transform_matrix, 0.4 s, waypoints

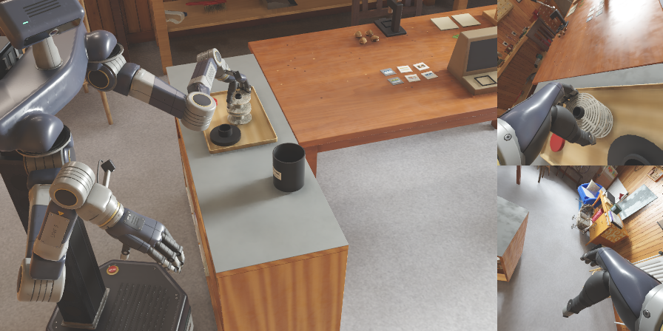R 391 -451 364, 0 0 -100, 100 0 0, 96, tips 15 -12 123, 21 106 124, 4 106 125, -13 107 122, -28 104 102. L 415 549 96, 0 -1 -100, -56 -83 1, 82, tips 16 3 125, 21 -96 125, 4 -92 125, -12 -90 122, -27 -91 108. Base. Camera 726 -1185 1251, -13 76 -64, 99 13 -4
right matrix: 0.000 1.000 -0.002 0.391 1.000 0.000 0.002 -0.451 0.002 -0.002 -1.000 0.364; gripper: 0.096; thumb: 0.015 -0.012 0.123; index: 0.021 0.106 0.124; middle: 0.004 0.106 0.125; ring: -0.013 0.107 0.122; little: -0.028 0.104 0.102
left matrix: 0.831 -0.557 -0.002 0.415 -0.557 -0.830 -0.011 0.549 0.005 0.010 -1.000 0.096; gripper: 0.082; thumb: 0.016 0.003 0.125; index: 0.021 -0.096 0.125; middle: 0.004 -0.092 0.125; ring: -0.012 -0.090 0.122; little: -0.027 -0.091 0.108
base: 0.000 0.000 0.000

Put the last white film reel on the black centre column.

right matrix: 0.000 1.000 -0.002 0.391 1.000 0.000 0.002 -0.450 0.002 -0.002 -1.000 0.364
left matrix: 0.830 -0.557 -0.003 0.415 -0.557 -0.830 -0.002 0.549 -0.002 0.003 -1.000 0.086; gripper: 0.086; thumb: 0.016 0.005 0.124; index: 0.021 -0.099 0.125; middle: 0.004 -0.095 0.125; ring: -0.012 -0.093 0.122; little: -0.028 -0.093 0.107
base: 0.000 -0.001 -0.001
